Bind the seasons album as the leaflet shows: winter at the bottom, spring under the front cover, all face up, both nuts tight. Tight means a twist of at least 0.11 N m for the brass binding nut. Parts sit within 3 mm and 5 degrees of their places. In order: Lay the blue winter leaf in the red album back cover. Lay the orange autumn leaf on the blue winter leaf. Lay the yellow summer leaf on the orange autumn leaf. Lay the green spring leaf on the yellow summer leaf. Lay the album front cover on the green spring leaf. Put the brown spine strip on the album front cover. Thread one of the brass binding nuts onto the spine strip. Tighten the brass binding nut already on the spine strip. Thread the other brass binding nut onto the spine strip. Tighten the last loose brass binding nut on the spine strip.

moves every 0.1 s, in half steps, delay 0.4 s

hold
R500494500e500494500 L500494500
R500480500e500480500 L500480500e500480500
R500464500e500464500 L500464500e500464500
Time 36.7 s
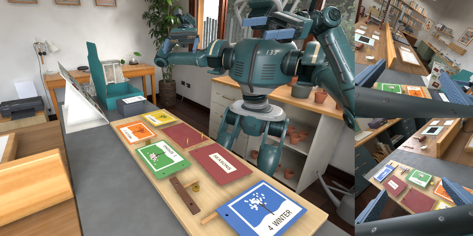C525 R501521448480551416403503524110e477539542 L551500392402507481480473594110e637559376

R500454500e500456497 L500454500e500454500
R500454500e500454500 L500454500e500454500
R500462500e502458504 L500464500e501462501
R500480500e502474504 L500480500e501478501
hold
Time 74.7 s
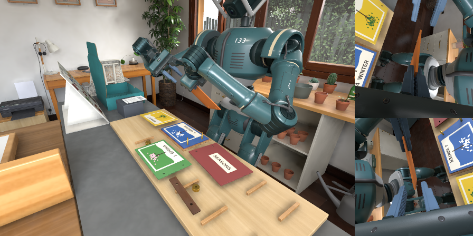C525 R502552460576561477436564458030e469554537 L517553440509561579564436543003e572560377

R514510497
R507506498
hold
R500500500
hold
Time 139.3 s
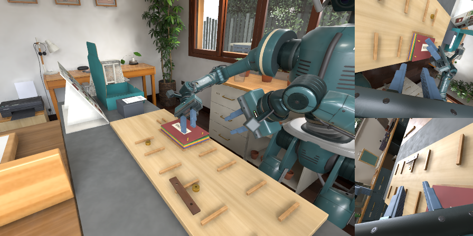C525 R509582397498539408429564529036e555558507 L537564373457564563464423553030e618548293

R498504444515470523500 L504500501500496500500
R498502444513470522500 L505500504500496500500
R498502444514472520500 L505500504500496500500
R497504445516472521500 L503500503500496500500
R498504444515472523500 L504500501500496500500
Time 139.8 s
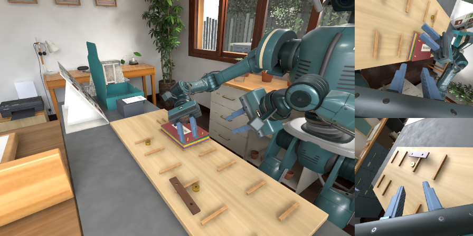C525 R509583382514553416412545514036e541563490 L538564374454564562462423552030e619548293

R497504445515472523500 L504500501500496500500e501492496
R495502445516472521500 L506500502500496500500
R495502445516472521500 L505500504500496500500
R495504445516470521500 L505502504500496500500
R495504447515470523500 L505500504500496500500
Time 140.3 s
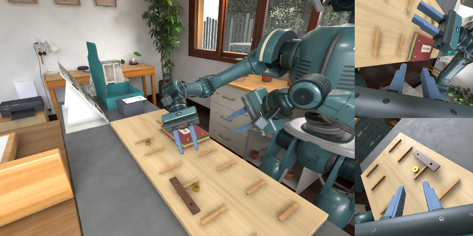C525 R508585365524568430403525491036e530563464 L539564375452564560460423550030e620548292

R495502447513472522500
R495506447514474520500 L504500501500496500500
R494516448514474520500 L504500501
R493524457513478518500 L504500501500496500500
R494528470508484512500 L504500501
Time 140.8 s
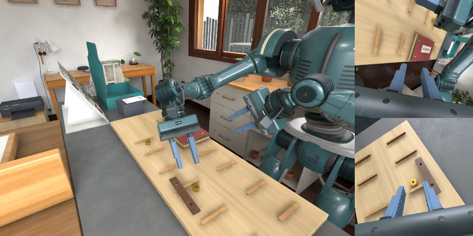C525 R507586352527580446406510469036e525557446 L540564376450564558458423549030e620548292

R498522484503492508500
R498512493500498504500
hold
R500502500500500500500
R500500500
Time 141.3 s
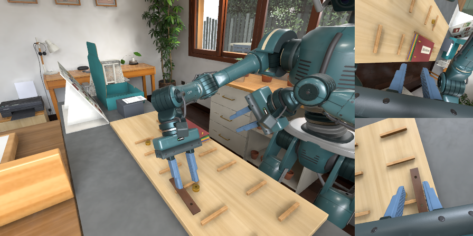C525 R506591339524589462414500448036e526550426 L541564376448564557457423548030e620548292

hold
hold
L489508513504500501500
L476520529505500504500
L459534551507500505500
R500500500 L447544565508498507500
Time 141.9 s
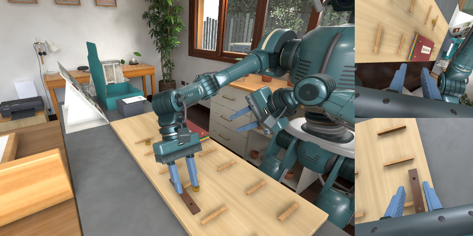C525 R505592339523590462415499448036e526550426 L541564376448564557457423548030e620548292

L440550573509498510500
L439552575509500510500
L441550571510500508500e462536565
L444546568510498508500e467530564
L453538557508498507500
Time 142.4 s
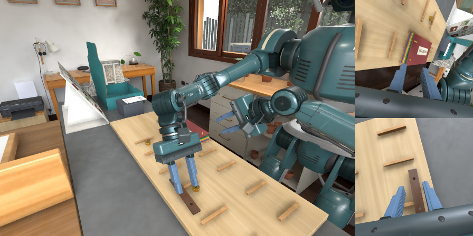C525 R505592339522590462415499448036e526550426 L530574390445558560461418542030e612557303

L466530543
L478522530501500503500
L485514522
L490510515
L491508512
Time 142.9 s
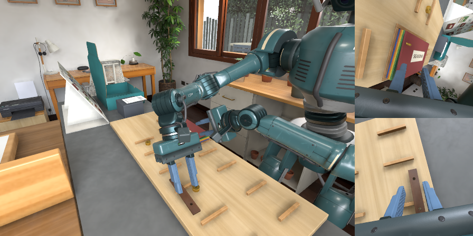C525 R505592339522590462415499448036e526550426 L517585406441550564466413537030e603564319

L493508508
L495508509
L497506507
L496506505
L497506501
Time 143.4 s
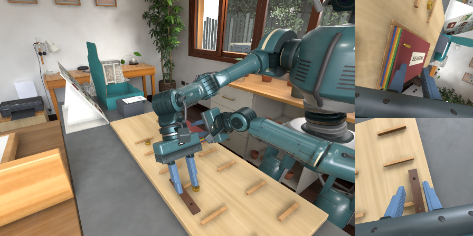C525 R506592339523590462415499448036e526550426 L514588410441550564466413537030e601565323

hold
hold
R500504500 L508492490
R500508500 L517480477
R501512498 L530462456499500497500e517482449
R499514497 L544452442495500496500e523472434
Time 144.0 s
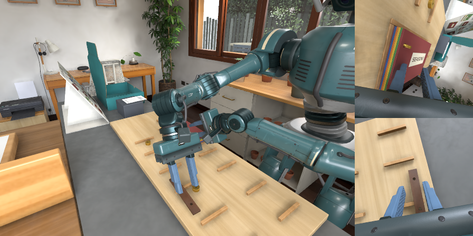C525 R506592339523590462415499448036e526550426 L513589411441549564467413536029e601566325

R499516497 L552450432494500493500
R498514499 L557452430492500493500
R500512500 L559454430490502492500
R500512500 L558454432490502492500
R500512500 L556456432491502490500e540456440
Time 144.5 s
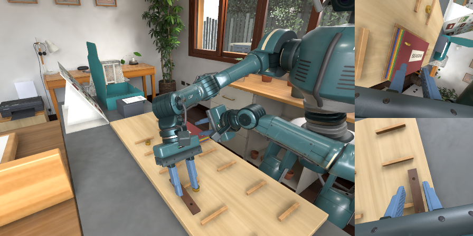C525 R505594339523590462415499448036e527551426 L519582403442551563465414538030e604563315

R500510500 L554456433493500491500e540454445
R500508500 L544464446494500493500
R500506500 L531476465495502496500
L515488484
L504496495
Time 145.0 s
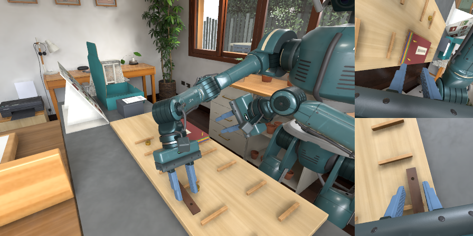C525 R505598339523590462415499448036e528552426 L536569383446561558459421545030e617551296

hold
hold
R500500500500500500464
hold
hold
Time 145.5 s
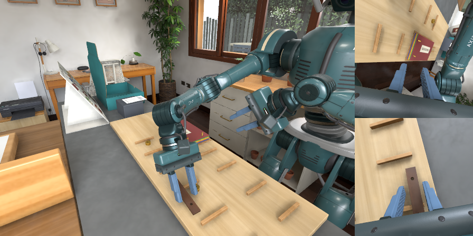C525 R505599339523590462415499448036e528553425 L541564376448564557457423547030e620548292

hold
hold
hold
R499488502500502500500
R500466504
R502450516500510500500
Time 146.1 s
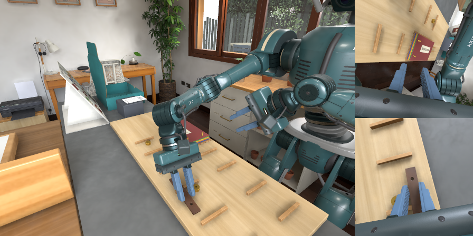C525 R505599339523590462415499448020e528553425 L541564376448564557457423547030e620548292

R504448534498522499500
R503462548496532499500
R504484557496536499500e495524580 L500500500
R505498560496538500500e502528580
R504502562496538500500
R504502562498538499500
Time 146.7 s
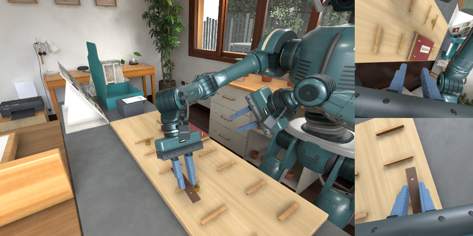C525 R506590342519590460410499456020e525551432 L541564376448564557457423547030e620548292

R504504562498538499500
R504504562496540499500
R504502563496540500500
R504502563496540500500
R504502562496540499500
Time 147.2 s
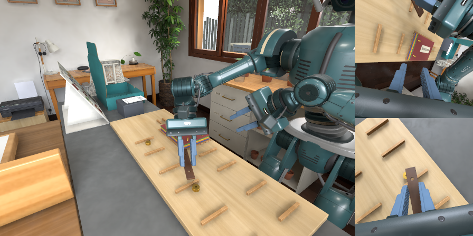C525 R507588360501588453400497492020e526557457 L541564376448564557457423547030e620548292

R504502563496540499500
R504502563498538499500
R503502565498538499500
R504502563497538501500
R504502563497540501500
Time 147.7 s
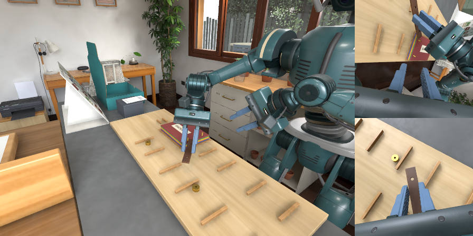C525 R508588375485586452403497526020e529558472 L541564376448564557457423547030e620548292

R503502565496540499500
R503502565496540499500
R505502566497538501500
R506502558497534501500
R504502545498528499500
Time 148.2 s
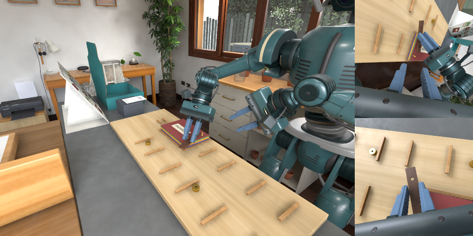C525 R509588394466585459421498561020e536554491 L541564376448564557457423547030e620548292

R502500529498518499500
R501500513500508500500
R500500504
hold
hold
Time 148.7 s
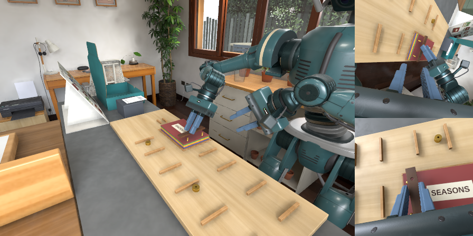C525 R510589408455584469443500582020e541548500 L541564376448564557457423547030e620548292

hold
R502500494
R504498489
R510498480
R514500475501500498500
R510504480
R504506489
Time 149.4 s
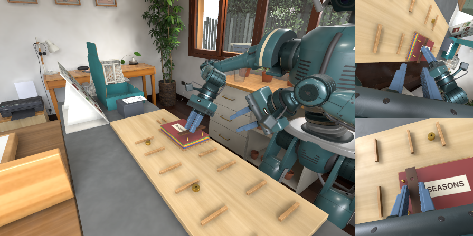C525 R510589409454584470445500583020e540549499 L541564376448564557457423547030e620548292

R501510496
R500514500
R500516500
R500516500
R500514500
